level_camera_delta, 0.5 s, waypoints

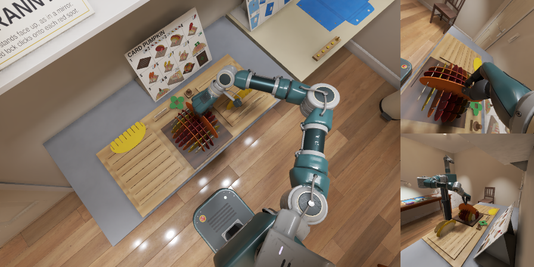R 18 880 344, -6 100 -5, -84 -8 -54, 0, tips 15 40 125, 17 52 126, 7 44 67, -10 42 59, -21 41 54. Base. Camera 1082, 1 96 28, 100 -1 0

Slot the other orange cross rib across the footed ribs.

R501513499500500501500t501507498i501494499m500500500r500500500l501500501 B500500500
